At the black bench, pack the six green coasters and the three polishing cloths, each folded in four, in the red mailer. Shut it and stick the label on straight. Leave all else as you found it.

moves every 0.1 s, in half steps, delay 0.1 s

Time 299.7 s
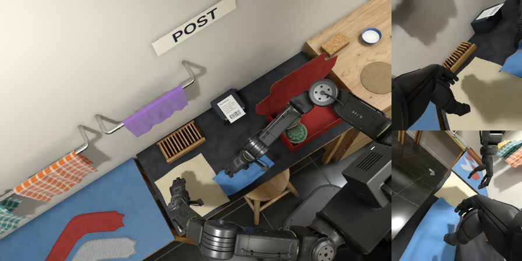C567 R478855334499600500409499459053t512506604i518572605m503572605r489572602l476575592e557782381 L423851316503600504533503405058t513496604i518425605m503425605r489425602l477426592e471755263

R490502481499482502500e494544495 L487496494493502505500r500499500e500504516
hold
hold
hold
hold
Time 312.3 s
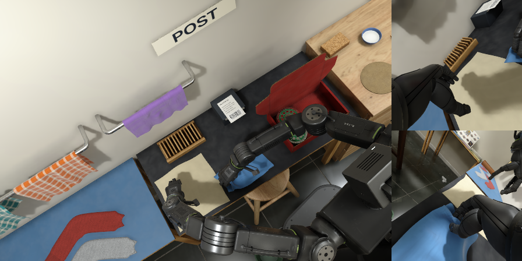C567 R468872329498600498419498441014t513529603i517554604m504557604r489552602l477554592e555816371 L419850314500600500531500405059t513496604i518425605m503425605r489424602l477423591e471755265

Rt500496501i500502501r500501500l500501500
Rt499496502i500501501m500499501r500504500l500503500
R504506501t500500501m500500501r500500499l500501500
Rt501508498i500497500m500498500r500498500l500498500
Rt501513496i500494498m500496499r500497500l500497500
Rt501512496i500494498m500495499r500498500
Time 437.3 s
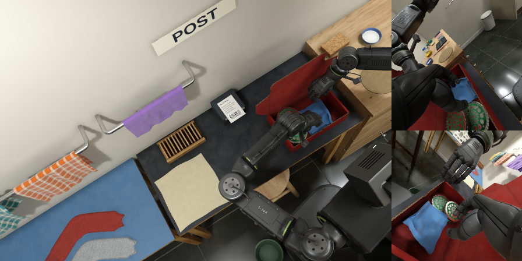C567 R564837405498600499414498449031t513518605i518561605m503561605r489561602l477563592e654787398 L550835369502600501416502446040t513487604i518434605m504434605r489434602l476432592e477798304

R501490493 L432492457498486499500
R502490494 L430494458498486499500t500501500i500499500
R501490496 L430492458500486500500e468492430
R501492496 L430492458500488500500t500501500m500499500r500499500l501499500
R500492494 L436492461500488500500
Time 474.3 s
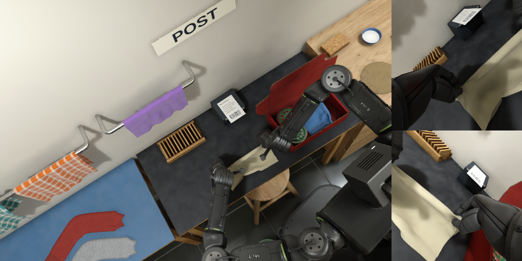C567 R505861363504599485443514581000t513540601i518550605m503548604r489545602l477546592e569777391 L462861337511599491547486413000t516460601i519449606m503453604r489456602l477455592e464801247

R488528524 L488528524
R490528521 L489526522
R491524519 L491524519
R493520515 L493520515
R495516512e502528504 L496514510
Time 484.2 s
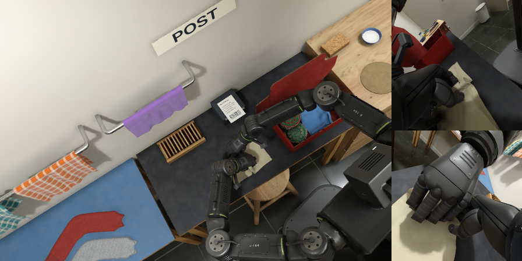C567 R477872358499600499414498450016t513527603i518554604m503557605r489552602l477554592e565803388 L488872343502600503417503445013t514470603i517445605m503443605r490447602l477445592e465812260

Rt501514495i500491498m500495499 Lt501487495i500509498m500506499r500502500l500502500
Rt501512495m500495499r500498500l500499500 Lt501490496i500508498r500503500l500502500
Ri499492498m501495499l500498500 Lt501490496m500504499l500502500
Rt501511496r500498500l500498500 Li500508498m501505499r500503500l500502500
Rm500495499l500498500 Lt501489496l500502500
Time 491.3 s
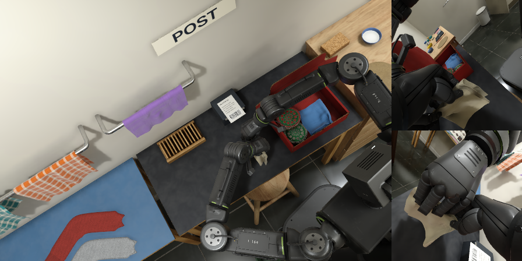C567 R494840366495600504413497451000t514535603i514548605m503546604r489541602l477542592e583779400 L504840350499600505415501447000t514464603i517451606m504453605r489456603l477456592e463799266

R543498530503500503500 L542496525503504503500
R543500527504500501500 L543498527503504503500
R543500527504500501500 L544498525
R543500527 L544500525
R543502527 L543502524
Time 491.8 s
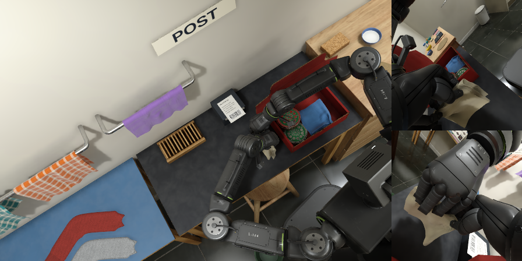C567 R503840372493600506413497451000t514535603i514548605m503546604r489541602l477542592e593778404 L512840356497600507414501449000t514464603i517451606m504453605r489456603l477456592e464799274

R542504528 L543504524
R542506528 L543504524e511498542
R543506527e542506510 L544506525e511498542
R542508525e543504508 L544506525m500508496r501503499
R542508525e542506507 L543508524
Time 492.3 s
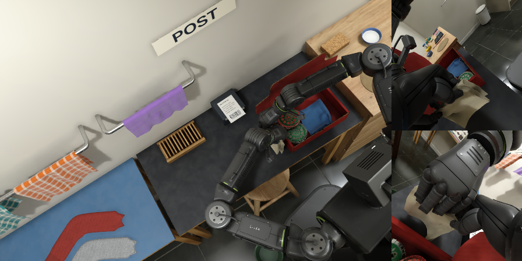C567 R511841377493600507413497451000t514535603i514548605m503546604r489541602l477542592e603779407 L520841362497600507414501449000t514464603i517451606m504453605r489456603l477456592e467799283

R542510525e542512507 L543508524
R542510525e543510505 L543508524
R542510525 L543510524
R542510525 L541510523
R540510524 L541512523
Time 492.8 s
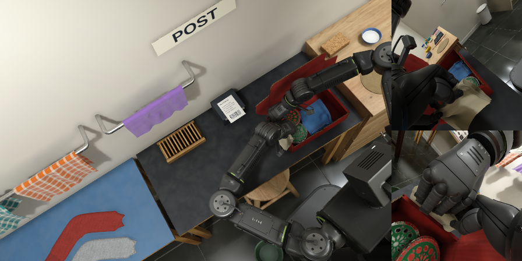C567 R521843384493600507413497451000t514535603i514548605m503546604r489541602l477542592e612781408 L530843368496600507414501449000t514464603i517451606m503453605r489457603l477456592e470800292

R540514524 L541512523
R541516523 L543514521
R540516524 L540514521
R537514521 L538514520
R532512518 L535512517
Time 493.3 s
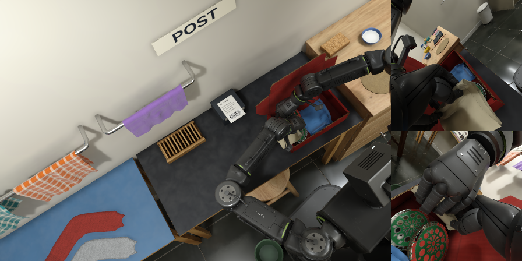C567 R529846389493600507413497451000t514535603i514548605m503546604r489541602l477542592e622784408 L539846373497600507414501449000t514464603i517451606m503453605r489457603l477456592e475802300

R525510514 L528510514
R521508510 L522506508
R512504505
L506500500
hold
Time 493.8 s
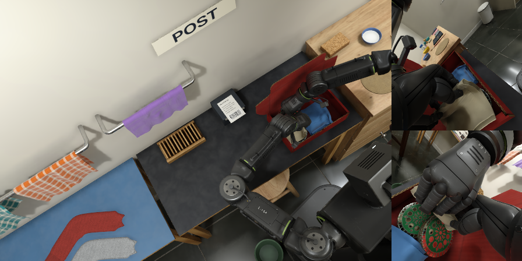C567 R534848392493600506413497451000t514535603i514548605m503546604r489541602l477542592e627786407 L544848376496600507414501449000t514464603i517451606m503453605r489457604l477456592e478803304

hold
hold
hold
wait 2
R506502502 L507504501
R513508506 L515508505
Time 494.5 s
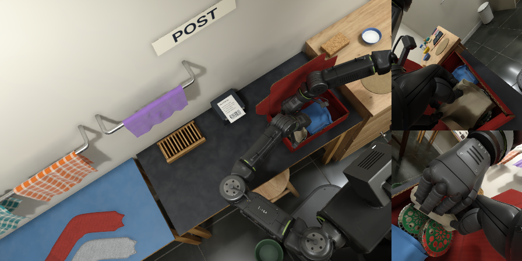C567 R534848392493600507413497451000t514535603i514548605m503546604r489541602l477542592e628786407 L544848376497600507414501449000t514464603i517451606m503453605r489457603l477456592e478803305

R522514514 L525514511e516502519
R528516516 L529516515
R533518520 L534518519
R535520520 L537520519
R537520521 L538520520
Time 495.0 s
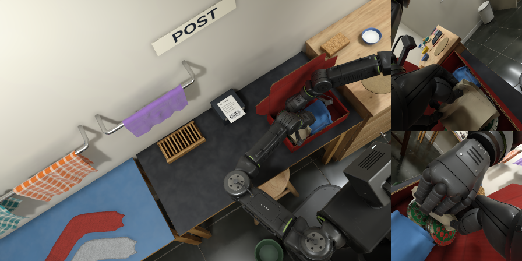C567 R540852395493600507413497451000t514535603i514548605m503546604r489541602l477542592e632788407 L549852380497600507414501449000t514464603i517451606m503453605r489457603l477456592e482804309

R540518521 L540518518
R540518521 L541516520
R540516521e531506492 L541516520
R538518523e529504491 L540516521
R538516523e526504491 L540516521
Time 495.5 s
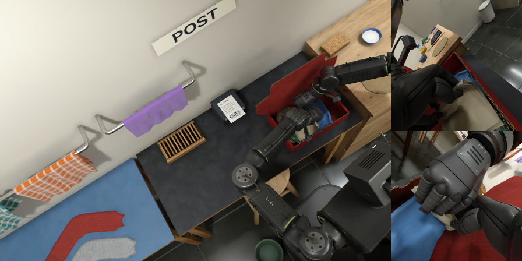C567 R548856400493600507413497451000t514535603i514548605m503546604r489541602l477542592e640790405 L558856385497600507414501449000t514464603i517451606m503453605r489457603l477456592e489807315

R540516524 L540516521
R540516524 L541516520
R540516524 L540516521
R538516523 L540516521
R535514520 L538514520
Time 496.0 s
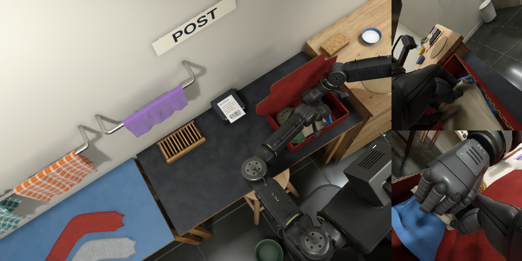C567 R557860406493600507413497451000t514535603i514548605m503546604r489541602l477542592e646791402 L566860390497600507414501449000t514464603i517451606m503453605r489457603l477456592e497809321

R532512518 L534512516e538526514
R525510514 L526508512
R519506511 L521506510
R510504506
hold
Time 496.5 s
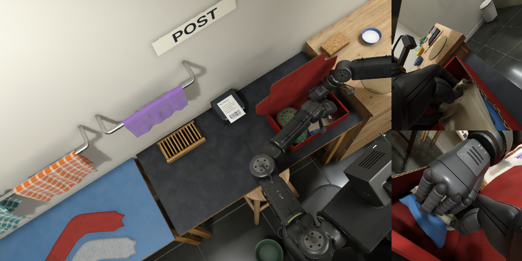C567 R563862409493600507413497451000t514535603i514548605m503546604r489541602l477542592e651793400 L572862394497600507414501449000t514464603i517451606m503453605r489457603l477456592e504813324

L503500497
R500498497
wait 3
Rt502521490i503484494
R498498499t501515494i503488496m501497499r500502500l499503500 Lt501485493i500512495m501504497r500499499l500498500
Rt499502499i502497498m501502500r500507500l499506500 Lt500499499i500503498m500499499r500494499l500494500
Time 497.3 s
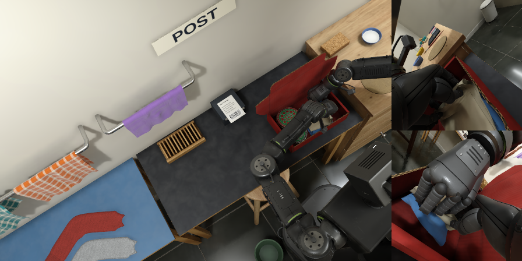C567 R563862410493600507413497451000t514535603i514548605m503546604r489541602l477542592e651793400 L573862394497600507414501449000t514464603i517451606m503453605r489457603l477456592e505813324

Rt497493501i500503499m501505500r501507500l500509500 Lt499508501i501498499m500495500r500492499l500492500
Rt497491501i501504499m500505500r501507500l500507500 Lt499510502i500497500m500495500r500493499
Rt497491501i501504500m500504500r500505500l500506500 Lt499509501i500496500l500495500
Ri500503501m500503501r500505500l500505500 Lm500498500r500497500l500496500
Rt500494500i500505500m500506500r500507500l500507500 Lt500506500i500494500m500494500r500494500l500494500
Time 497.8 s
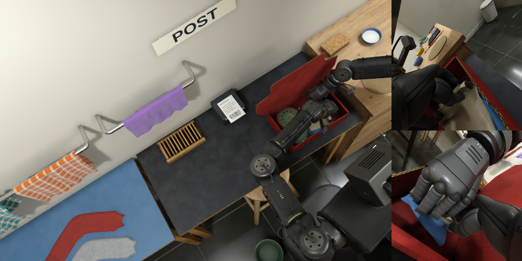C567 R563862410493600507413497451012t513527604i518552605m503552605r490550602l477552592e651793400 L573862394497600507414501449013t513473604i517448605m503448605r489448602l477448592e505813324

Rt500496500i500504500m500505500 Ll500494500
Ri500503500m500503500
Ri500502500m500502500r500502500l500502500 L500498497t500502500i500498500m500498500r500498500l500497500
R500496497t500499500 L500496497
R500494497i500501500 L501494498t500501500
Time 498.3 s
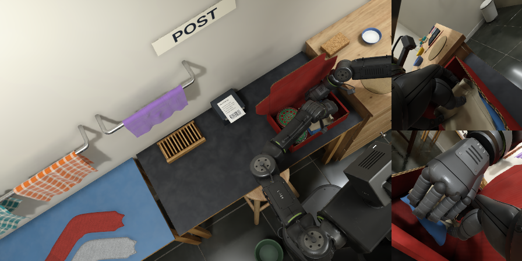C567 R563862410493600507413497451023t512521604i518557605m503558605r490558602l476560592e651793400 L573862394497600507414501449025t512479604i517442605m503441605r489441602l477440592e505813324

R500492497 L501492498
R500486497t500498500i500502500m500501500r500502500l500502500 L503486500t500502500i500498500m500499500r500498500l500498500
R501466496 L503466497
R502442494t500498500i500502500m500502500r500502500 L502442494t500503500i500497500m500497500r500497500l500497500
R504422490 L501422490
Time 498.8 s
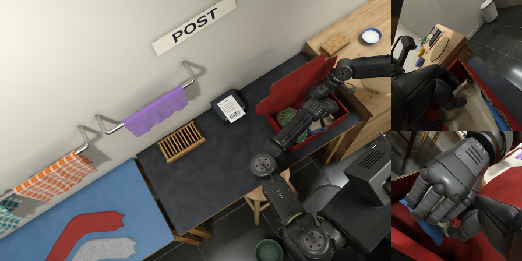C567 R563859410493600507413497451027t512520604i518559605m503559605r490560602l476561592e652792400 L573859394497600507414501449028t512481604i518440605m503440605r489439602l477438592e505812325

R504412490t500499500l500501500 L501414487t500503500i500498500m500497500r500498500l500497500
R503420487i500501500 L496418480i500498500r500498500
R502434489 L490430475t500503500i500498500m500498500r500498500l500498499e476450497
R501452487 L476444466
R501464490 L462454459i500499500m500499500r500499500l500499500e453452478
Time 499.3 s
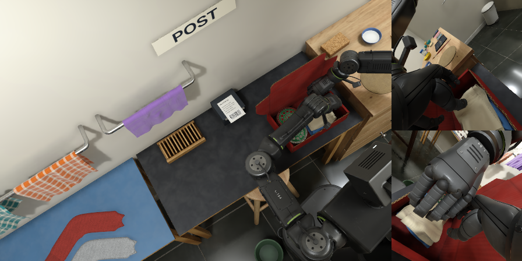C567 R564843408493600507413497451029t512519604i518561605m503560605r490561602l476562592e656789397 L572842391497600508414501449036t512485604i518436605m503436605r489436602l477435592e501804325

R501472490 L448462450r500499500l500499500e441468462
R499478492t500499500m500501500r500501500 L436468442t501501500i500499500m500499500r500499500l500499500e434476451
R499482492 L429474438r500499500l500499500e434486445
R499484492 L425476440t500501500i500499500m500499500r500499500l500499500
R499486492 L427480444498494499500t500501500
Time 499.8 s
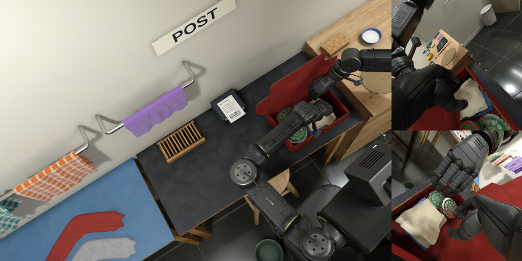C567 R564837406493600507413497451030t512518604i518561605m503561605r490561602l476562592e656788397 L560835380497600508414501449038t513486604i518435605m503435605r489435602l477433592e488796316

R501486493498502499500 L428482448498490499500t500501500i500499500m500499500r500499500l500499500
R499486492497502497500 L430486450497486497500
R498486493494504498500 L428488451495482496500t500501500i500499500m500499500r500499500
R498486493 L429490454495480496500
R498488493496504499500 L427490456495480496500t500501500i500499500m500499500r500499500l500499500
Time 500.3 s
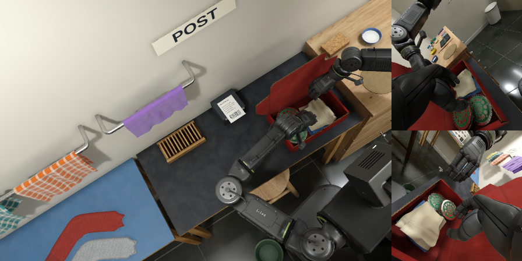C567 R564835405494600505412497452031t512518604i518561605m503561605r490562602l476562592e656788397 L544831369498600507419502442041t513487604i518434605m503434605r489434602l477432592e476795302

R499490492497504497500 L427492456495480496500
R499490492495504496500 L426490454495480496500t500501500e466494426
R498490493495504496500 L426492454495480496500e469494423
R498490493495504496500 L427490456497480497500i500499500m500499500r500499500e473492424
R498490493497504497500 L433492458497482497500e478494428
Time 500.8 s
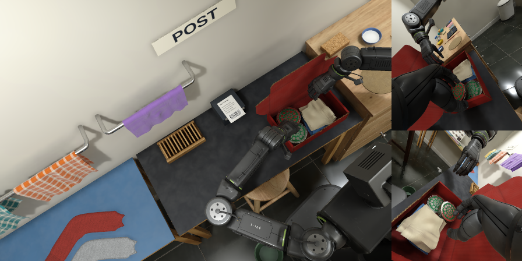C567 R563833404497600501411497455031t512518604i518561605m503561605r490562602l476562592e656787397 L528829360500600504429503430042t513488604i518433605m503433605r489433602l477431592e467795286

R498490493497504497500e493492502 L441492462497482497500
R500492494 L452494469497486497500
R500494494498502499500 L464494477497490497500
L479498484
R500498497 L491498492
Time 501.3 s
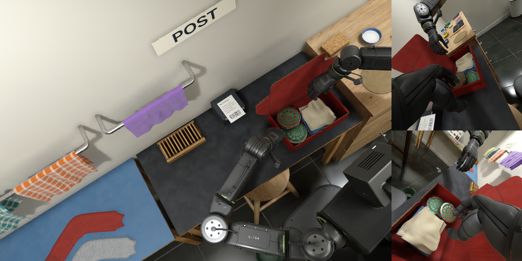C567 R563831403498600499410498457031t512518604i518561605m503561605r490562602l476562592e656786397 L517828354502600502437503422043t513488604i518433605m503432605r489432602l477431592e463794273

hold
hold
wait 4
R500498494 L498500496
hold
hold
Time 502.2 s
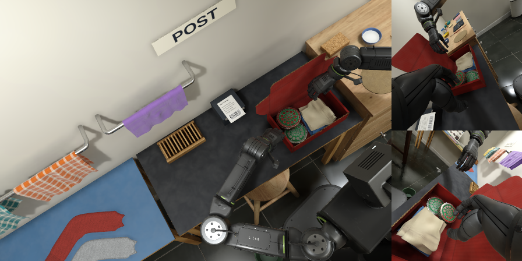C567 R563831403498600499410498457031t512518604i518561605m503561605r490562602l476562592e655786397 L516828353502600502437503422043t513488604i518433605m503432605r489432602l477431592e463794271

L500498497
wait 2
R500496497 L500496497
R500486497e499488502 L500486497e500492500
R500472497e499472502 L500472497e500476500
R500456497e499456502 L503458497e500460500
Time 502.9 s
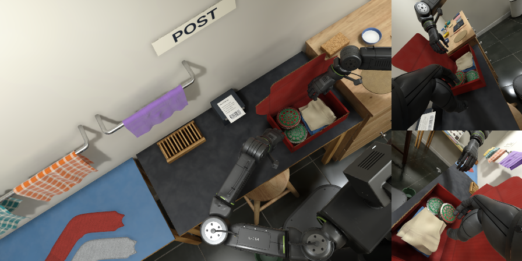C567 R563830403498600499410498457031t512518604i518561605m503561605r490562602l476562592e655786397 L516827353502600502437503422043t513488604i518433605m503432605r489432602l477431592e463793271

R501444498e499444502 L503444497e500446500
R501432498e497440500 L503432497e500438500
R501432498e497440500 L500432497e500440500
R500438497e497446500 L500438497e502446501
R500448497e496450502 L500448497e500452500
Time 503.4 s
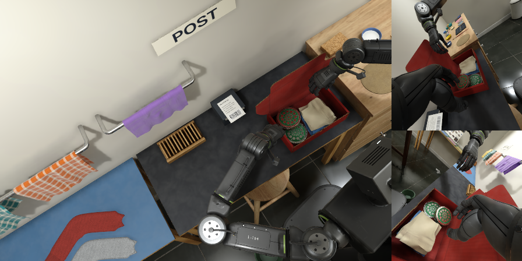C567 R563818403498600499410498457031t512518604i518561605m503561605r490562602l476562592e655775397 L516815353502600502437503422043t513488604i518433605m503432605r489432602l477431592e463782271

R500450497e499452502 L500450497e500452500
R500450497e499450502 L501450498e500450500
R500446497e499446502 L501446498e500446500
R500442497e499442502 L501442498e500444500
R500440497e499442502 L500442497e500444500
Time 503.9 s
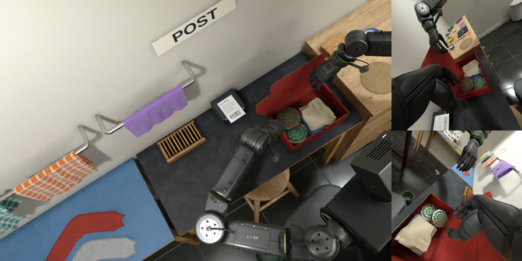C567 R563807403498600499410498457031t512518604i518561605m503561605r490562602l476562592e655764397 L516804353502600502437503422043t513488604i518433605m503432605r489432602l477431592e463771271

R500442497e499442502 L500442497e500444500
R500446497e499444502 L500448497e500446500
R501456496e499444502 L500456497e501450498
R501468496e499460502 L500470497e500464500
Re500476500
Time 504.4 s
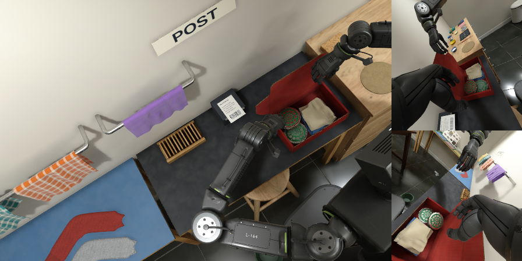C567 R563795403498600499410498457031t512518604i518561605m503561605r490562602l476562592e655751397 L516792353502600502437503422043t513488604i518433605m503432605r489432602l477431592e463759271

hold
hold
hold
hold
R488488490499506504500i500501500l500501500 L482490490506494500500t500501500l500499500
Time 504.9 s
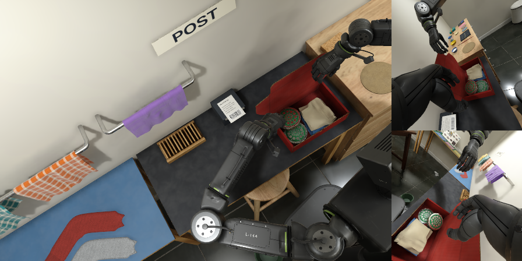C567 R563794403498600499410498457031t512518604i518561605m503561605r490562602l476562592e655749397 L516791353502600502437503422043t513488604i518433605m503432605r489432602l477431592e463757271

R473480479496512507500t500498500i500502500m500501500r500502500l500502500 L460484482511488499500i500499500m500499500r500499500l500498500
R457468468492520512500 L434476469517480499500t500501500
R445462460493526515500t501497500i500502500m500502500r500502500l501503500 L416474462523476498500t500502500i500499500m500499500r500499500
R437456453491530516500 L402468457525474498500t500501500i500499500
R434452451490530518500t500498500i500502500m500503500r500502500l500502500 L396468458527472499500t500501500i500499500m500499500r500499500l500499500
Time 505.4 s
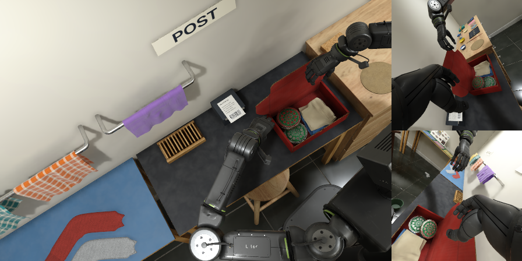C567 R555789398491600496405490469035t513515604i518563605m503563605r490564602l477565592e654748398 L505787349502599513447512416046t512490604i518432605m503431605r489431602l477429592e462757259

R431450451489532519500m500502500 L397466461527472499500t500501500
R431450451490532521500t500498500i500502500m500502500r500502500l500502500 L398464462527470499500i500499500m500499500r500498500
R428450451490532521500 L401464465527470499500t500501500
R426450451490532521500t500498500i500502500m500502500r500502500l500502500e447468518 L403462469527470499500t500501500i500499500m500499500
R420446455489532519500e433462519 L404462473527472499500
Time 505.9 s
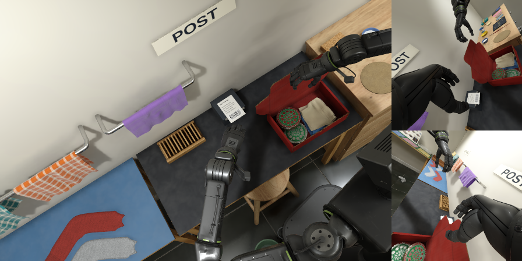C567 R539778388477597493403476493040t513513604i518566605m503566605r490566602l477568592e647744401 L482779342498594533466530411048t512491604i518430605m503430605r489429602l477428592e466757236

R416442459489532519500t500498500i500502500m500502500r500502500l500502500e423460518 L403458474525472498500t500501500i500499500m500499500l500499500
R411440462489530519500e413466518 L402456476525472498500
R407438470490530521500t500497500i500502500m500502500r500502500l500502500e406468514 L403456477525472498500i500499500
R403436474490532521500e397470509 L406456480527472499500
R401436477490532521500t500498500i500502500m500502500r500502500l500502500 L408454481527470499500t500501500m500499500r500499500
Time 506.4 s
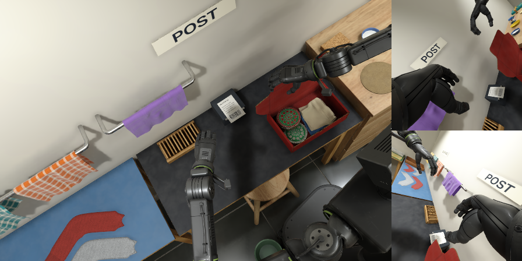C567 R519766380462592493408464517046t512510604i518568605m503569605r490569602l477571592e630736405 L460770338491587549485548413050t512492604i518429605m503429605r489429602l477427592e470755225

R399440479490532521500 L410456485527470499500
R397446482490532521500t500498500i500502500m500502500r500502500l500502500 L410458488527470499500i500499500l500499500
R395450483491534519500 L412462492527472499500
R396456486491534519500t500498500i500502500m500502500r500502500l500501500e382488477 L415464495526472501500t500501500r500499500
R396466486491532519500e386490470 L419470499526472501500
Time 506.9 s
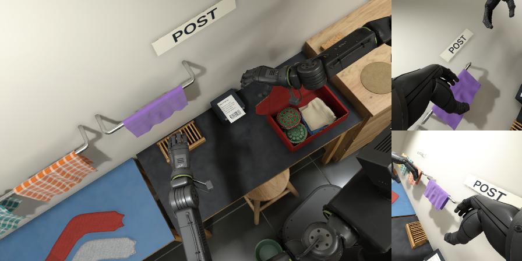C567 R496753376449586497421454541051t512508604i518571605m503571605r490571602l477574592e607731405 L440761336480576563504564423051t512493604i518428605m503429605r489428602l477426592e472754221

R396474489491532519500 L422474504526472501500
R396482492493528518500 L427478511524476500500
R396488497493524515500 L427482517521478500500e482504532
R394492503494522513500 L429486523518480500500
R391494506494522513500 L430486529516482500500
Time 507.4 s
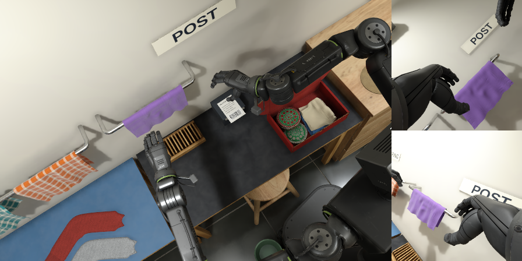C567 R472748374439579502437449559053t512507604i518572605m503572605r490572602l477574592e583730398 L422756338468564570517576438052t512493604i518428605m503429605r489428602l477426592e470756225

R389494509495522512500e402516433 L431488533516482500500
R389496512495520512500e405516426 L431488533516482500500
R399496513495520512500e414516423 L437490533516482500500
R410496512496518510500 L444490528514484499500
R430496511498514509500 L456492523511488499500
